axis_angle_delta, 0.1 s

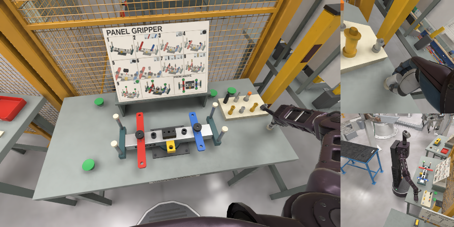R 448 -571 26, 0 0 -100, 42 -91 0, 19, tips 13 22 104, 20 54 105, 5 53 105, -8 34 53, -18 33 48. Base. Head -8 55. Camera 122 -14 692, 57 -8 -82, -14 -99 0

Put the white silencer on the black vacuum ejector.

position: 0.0 0.0 0.0; gripper: 0.4; thumb: 0.2 1.8 -0.6; index: -0.2 -1.0 -0.3; middle: 0.0 -0.9 -0.4; ring: 0.0 0.0 -0.1; little: 0.1 0.0 -0.2
base: 0.0 0.0 0.0
head: 0.1 0.0
